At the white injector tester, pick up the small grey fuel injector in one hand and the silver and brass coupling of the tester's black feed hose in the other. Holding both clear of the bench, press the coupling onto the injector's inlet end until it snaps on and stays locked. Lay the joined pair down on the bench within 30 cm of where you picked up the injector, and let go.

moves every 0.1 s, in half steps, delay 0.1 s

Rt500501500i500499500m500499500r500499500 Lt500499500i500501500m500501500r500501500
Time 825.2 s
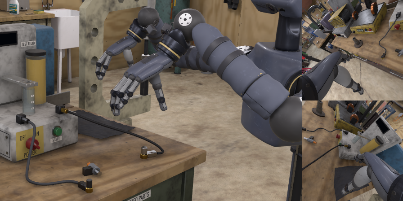C516 R471595663500600500404500471096t515488623i521606624m504606625r487607622l472604602e520589734 L493581530500600500595500530096t515512623i521394624m504394625r487393622l472396602e572573496

R498504487t500509501i500491501m500491500r500491500l500493504 L503504511t500491501i500509501m500509500r500509500l500507504
R495510468500498500500t500511501i500493501m500488500r500488500l500491505 L509512528t500489501i500513501m500512500r500512500l500509505
R490518444500496500500t500508501i500493501 L515520547t500485501i500514501m500512500r500512500l500509504
R487524426500494500500t500504500i500495500 L519526561t500487500i500512500m500512500r500512500l501510504
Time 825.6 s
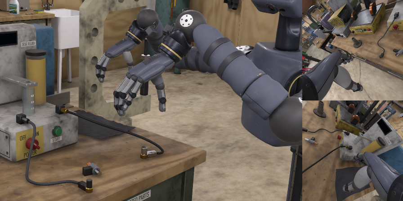C516 R470597656500600500405500469084t515498624i521598625m504596625r487596622l472596606e516590729 L495583536500600500595500530080t515501624i521407625m504405625r488404622l472404607e571574496

R484526413500492500500t500505501i500496500m500501500 L522530572t500495500i500501500m500503500r500507500
R485528409500492500500t500509501i500495500m500499500 L523532577t500495500i500503500m500502500r500508500l500507502
R484530406500494500500t500501500i500500499 L524534580t500496500i500504500m500504500r500503500
R484530406500494500500t500498499i500501500 L526534581i500504500r500504500e469494522
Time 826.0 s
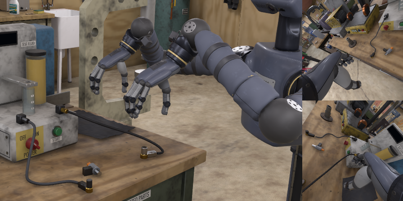C516 R466603637500600500407500464074t515504625i521592625m504594625r487595622l472595607e506594714 L500590552500600500595500530066t515493624i521413626m504410625r488414622l472413609e566576499

R486528407499492502500i500502500 L526532581i500503500m500505500e471480523
R485528409499492502500 L524532580t500498500m500501500e468474528
R485528409499494502500t500499500 L526532581t500493500i500504500m500501500e467470530
R486530407500494500500 L526532581t500497500i500501500e463470537
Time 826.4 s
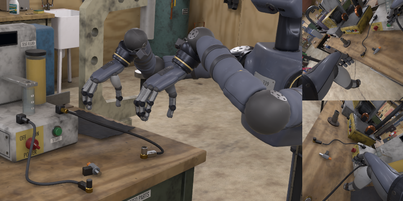C516 R463609617500600500409500459079t515500624i521594625m504594625r487595622l472595607e500597698 L505598570500600500595500530058t515489624i521416626m504415625r488416622l472413609e559571505

R484530406500492500500 L524532580t500501500m500502500e462464543
R483530408499492502500 L524534580e456476549
R484536413499494502500 L524532580m500501500e456476553
R487546417499494502500 L526534581t500502500e457472561
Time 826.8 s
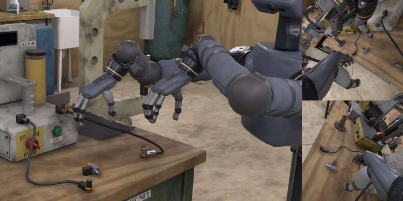C516 R459616597500600500411500455079t515500624i521594625m504594625r487595622l472595607e497598681 L510605587500600500595500530058t515489624i521417626m504416625r488416622l472413609e550564516

R490560432 L525530578e457480565
R493572455500496500500 L522530574e462476568
R496568479 L518524563e472474558
R498554495 L513518546e480484544
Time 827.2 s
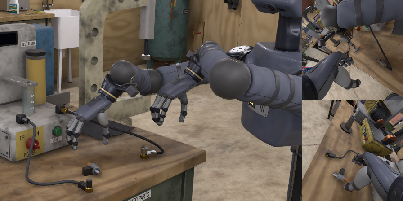C516 R458630586501600501412501452079t515500624i521594625m504594625r487595622l472595607e498604673 L515611603500600500595500530059t515490624i521417626m504416625r488416622l472413609e542559530

R500532500 L509510528
hold
R501502498
hold
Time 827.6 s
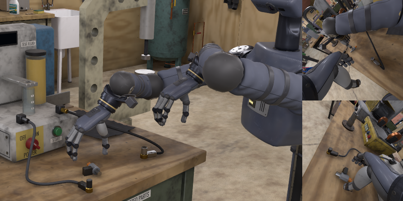C516 R458635586500600501412501452079t515500624i521594625m504594625r487595622l472595607e499606674 L516613606500600500595500530059t515490624i521417626m504416625r488416622l472413609e540558533

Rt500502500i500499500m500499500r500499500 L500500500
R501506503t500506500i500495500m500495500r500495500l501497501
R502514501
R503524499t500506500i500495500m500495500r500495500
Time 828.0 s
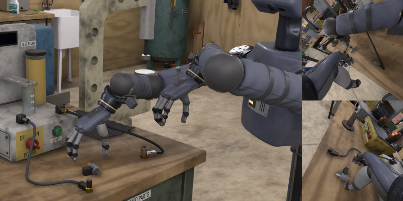C516 R458636586500600501412501452071t515504624i521590625m504590625r488591622l472593608e499607674 L516613606500600500596500530059t515490624i521417626m504416625r488416622l472413609e540558533

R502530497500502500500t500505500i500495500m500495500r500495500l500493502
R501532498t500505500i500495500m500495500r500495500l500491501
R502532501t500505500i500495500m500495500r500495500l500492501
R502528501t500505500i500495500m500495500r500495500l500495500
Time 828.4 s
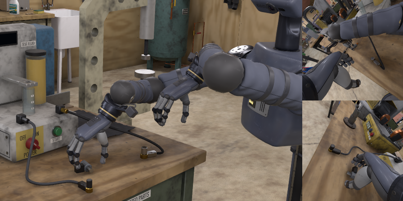C516 R458642586500600501412501453061t515509624i521585625m504585625r488586622l473585609e500609674 L516613606500600500596500530059t515490624i521417626m504416625r488416622l472413609e540558533

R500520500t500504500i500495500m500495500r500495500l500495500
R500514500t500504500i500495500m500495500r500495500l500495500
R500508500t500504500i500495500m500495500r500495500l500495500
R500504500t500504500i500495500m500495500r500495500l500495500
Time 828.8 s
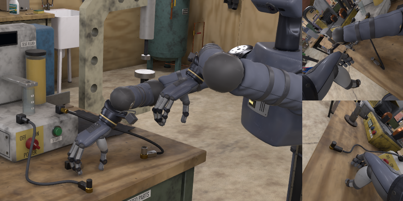C516 R458646586500600501412501453049t515515624i521579625m504578625r488579622l473578609e501612674 L516613606500600500596500530059t515490624i521417626m504416625r488416622l472413609e540558533

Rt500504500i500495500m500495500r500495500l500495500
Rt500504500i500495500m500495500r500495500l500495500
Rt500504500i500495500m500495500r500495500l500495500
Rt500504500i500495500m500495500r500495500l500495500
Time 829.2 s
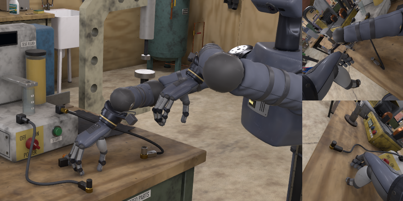C516 R458647586500600501412501453038t515519624i521573625m504572625r488573622l473572609e501612674 L516613606500600500596500530059t515490624i521417626m504416625r488416622l472413609e540558533

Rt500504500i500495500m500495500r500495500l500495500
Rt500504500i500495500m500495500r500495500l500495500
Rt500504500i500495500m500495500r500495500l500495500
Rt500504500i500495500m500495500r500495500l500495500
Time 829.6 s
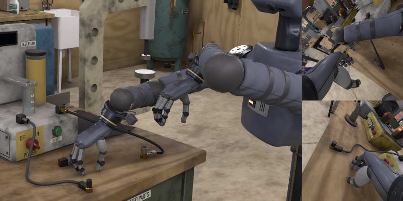C516 R458647586500600501412501453028t515524624i521566625m504566625r488567622l472566609e501612674 L516613606500600500596500530059t515490624i521417626m504416625r488416622l472413609e540558533

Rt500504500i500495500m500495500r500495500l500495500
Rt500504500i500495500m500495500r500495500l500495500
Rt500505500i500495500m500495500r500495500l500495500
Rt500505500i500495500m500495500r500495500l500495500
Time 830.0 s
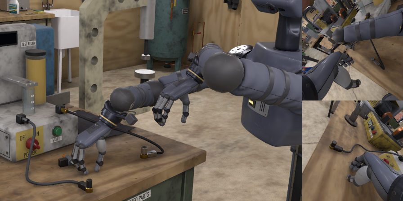C516 R458646586500600501412501453018t515528624i521561625m504561625r488562622l472561609e501612674 L516613606500600500596500530059t515490624i521417626m504416625r488416622l472413609e540558533

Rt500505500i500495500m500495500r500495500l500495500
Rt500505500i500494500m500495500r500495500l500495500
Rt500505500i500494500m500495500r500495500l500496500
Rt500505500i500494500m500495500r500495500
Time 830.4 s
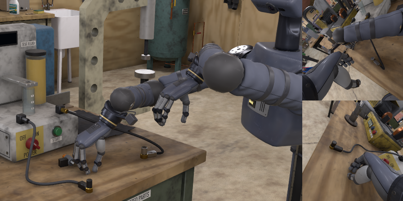C516 R458646586500600501412501453006t515534624i521555626m504555626r488556622l472555609e501612674 L516613606500600500596500530059t515490624i521417626m504416625r488416622l472413609e540558533

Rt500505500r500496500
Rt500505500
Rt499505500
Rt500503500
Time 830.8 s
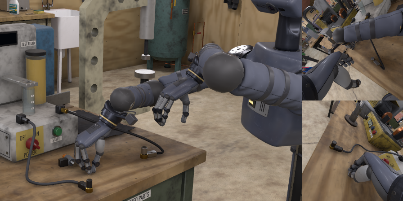C516 R458646586500600501412501453000t515539625i521551626m504551626r488551622l472553609e501612674 L516613606500600500596500530059t515490624i521417626m504416625r488416622l472413609e540558533

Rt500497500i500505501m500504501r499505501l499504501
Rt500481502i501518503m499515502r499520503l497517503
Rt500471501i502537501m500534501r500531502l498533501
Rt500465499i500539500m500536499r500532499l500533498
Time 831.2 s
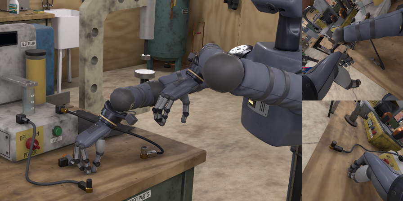C516 R458646586500600500412500453025t515525627i522565629m504565627r487568625l469569612e501612674 L516613606500600500596500530059t515490624i521417626m504416625r488416622l472413609e540558533

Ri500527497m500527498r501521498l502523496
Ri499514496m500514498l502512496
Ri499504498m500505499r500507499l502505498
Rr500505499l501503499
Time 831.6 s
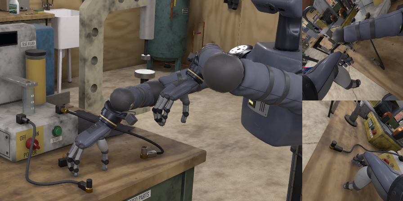C516 R458647586500600501412501453077t515501624i521593625m504593625r487590623l472592608e501612674 L516613606500600500596500530059t515490624i521417626m504416625r488416622l472413609e540558533

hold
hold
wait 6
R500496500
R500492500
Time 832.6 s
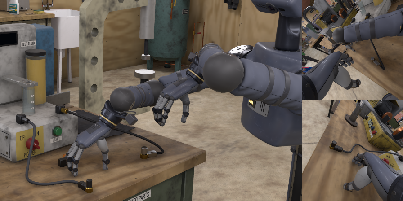C516 R458646586500600501412501453078t515500624i521593625m504593625r487593622l472595607e501612674 L516613606500600500596500530059t515490624i521417626m504416625r488416622l472413609e540558533

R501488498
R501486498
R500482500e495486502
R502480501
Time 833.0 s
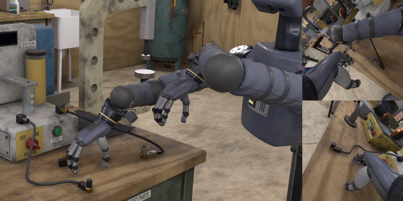C516 R458644585500600500412500453078t515500624i521593625m504593625r487593622l472595607e500610674 L516613606500600500596500530059t515490624i521417626m504416625r488416622l472413609e540559533

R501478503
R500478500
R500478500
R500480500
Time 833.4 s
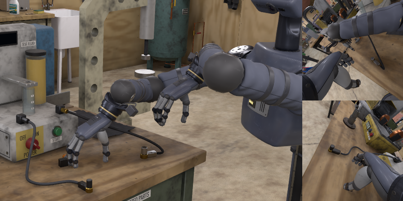C516 R458640586500600500412500453078t515500624i521593625m504593625r487593622l472595607e500608674 L516613606500600500596500530059t515490624i521417626m504416625r488416622l472413609e540559533

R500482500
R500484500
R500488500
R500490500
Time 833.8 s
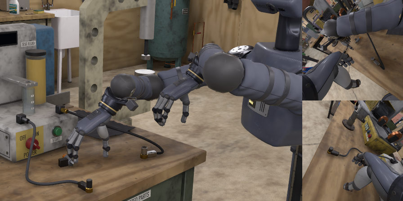C516 R458635586500600500412500453078t515500624i521593625m504593625r487593622l472595607e499606674 L516613606500600500596500530059t515490624i521417626m504416625r488416622l472413609e540559533

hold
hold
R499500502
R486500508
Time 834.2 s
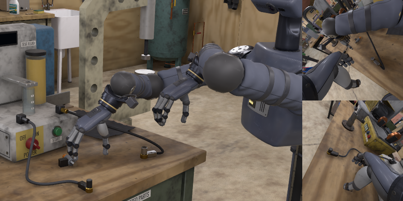C516 R458635586500600500412501453078t515500624i521593625m504593625r487593622l472595607e499606673 L516613606500600500596500530059t515490624i521417626m504416625r488416622l472413609e540559533

R470500520
R453498531501500503500
R442498538
R438500541502502501500
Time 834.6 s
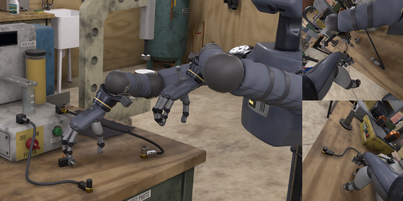C516 R450634591499600501412500453078t515500624i521593625m504593625r487593622l472595607e499605677 L516613606500600500596500530059t515490624i521417626m504416625r488416622l472413609e540559533

R443500539503502502500
R455500532
R468500521502500501500
R482500511
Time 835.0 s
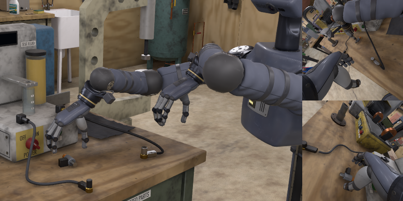C516 R439635598499600503412500453078t515500624i521593625m504593625r487593622l472595607e498603678 L516613606500600500596500530059t515490624i521417626m504416625r488416622l472413609e540559533

hold
hold
hold
R502508501500498500500t500506500i500494500m500495500r500495500l500496502
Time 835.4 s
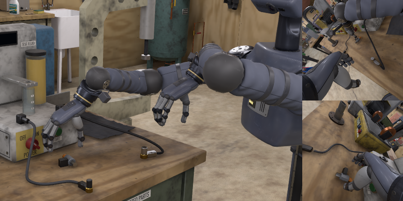C516 R438635599499600503412500453078t515500624i521593625m504593625r487593622l472595607e498603678 L516613606500600500596500530059t515490624i521417626m504416625r488416622l472413609e540559533

R503518499500494500500
R503528499500494500500i500494500m500495500r500495500e502506508
R502532501500494500500t500505500i501494500m500495500r500495500l501493501
R502532501t500505500i501494500m500495500r500495500
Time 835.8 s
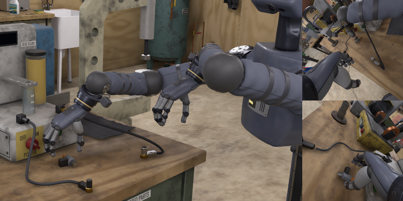C516 R438639599499600503413500450067t515506624i521587625m504588625r487588622l472590609e499605679 L516613606500600500596500530059t515490624i521417626m504416625r488416622l472413609e540559533

R502532501t500505500i500494500m500495500r500495500l500495500
R500526500t500505500i500495500m500495500r500495500l500496500
R500518500t500505500i500495500m500495500r500495500l500496500
R501510498t500504500i500495500m500495500r500495500l500496500
